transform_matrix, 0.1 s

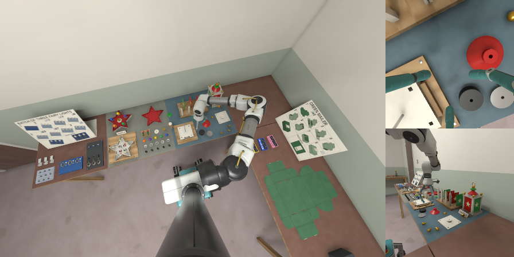R 465 -192 67, 0 0 -100, -83 -56 0, 73, tips 0 -42 200, 37 21 199, -37 21 199. Base. Camera 39 -24 1142, 34 -10 -93, -28 -96 0
matrix: 0.556 -0.831 0.004 0.465 -0.831 -0.556 -0.001 -0.192 0.003 -0.003 -1.000 0.067; gripper: 0.073; thumb: 0.000 -0.042 0.200; index: 0.037 0.021 0.199; middle: -0.037 0.021 0.199
base: 0.000 0.000 0.000

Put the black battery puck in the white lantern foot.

matrix: 0.562 -0.827 0.001 0.418 -0.827 -0.562 -0.001 -0.204 0.001 0.000 -1.000 0.066; gripper: 0.072; index: 0.037 0.022 0.199; middle: -0.037 0.022 0.199
